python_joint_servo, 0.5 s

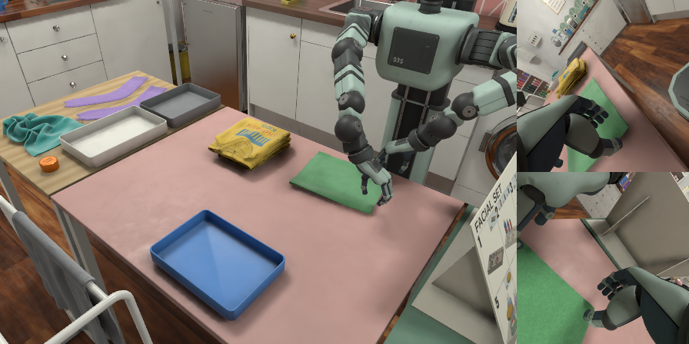R joints 92 -15 48 32 18 -50 -93, 570 130 851, 0 -1 -100, -3 100 -1, 38, tips 13 14 104, 18 64 105, 3 65 105, -11 65 102. L joints 114 44 44 115 21 -13 -100, 420 116 852, -1 0 -100, -15 99 0, 38, tips 13 -14 104, 18 -64 105, 3 -65 105, -11 -65 102. Torso joints 700. Base. Camera 1409 408 1534, -63 -51 -59, -63 78 0
right.servo_j([1.611, -0.267, 0.836, 0.563, 0.315, -0.874, -1.625])
right.gripper.move(0.038)
right.move_thumb(0.013, 0.014, 0.104)
right.move_index(0.018, 0.064, 0.105)
right.move_middle(0.003, 0.065, 0.105)
right.move_ring(-0.011, 0.065, 0.102)
left.servo_j([1.992, 0.769, 0.772, 2.016, 0.372, -0.226, -1.751])
left.gripper.move(0.038)
left.move_thumb(0.013, -0.014, 0.104)
left.move_index(0.018, -0.064, 0.105)
left.move_middle(0.003, -0.065, 0.105)
left.move_ring(-0.011, -0.065, 0.102)
torso.move(0.700)
base.move(0.000, 0.000, 0.000)

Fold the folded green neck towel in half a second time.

right.servo_j([1.633, -0.234, 0.862, 0.653, 0.326, -0.822, -1.630])
right.move_thumb(0.013, 0.015, 0.104)
right.move_middle(0.003, 0.064, 0.105)
right.move_ring(-0.010, 0.065, 0.102)
left.servo_j([1.993, 0.776, 0.767, 2.038, 0.371, -0.210, -1.750])
left.move_middle(0.003, -0.064, 0.105)
left.move_ring(-0.011, -0.064, 0.102)
base.move(0.005, 0.001, 0.000)
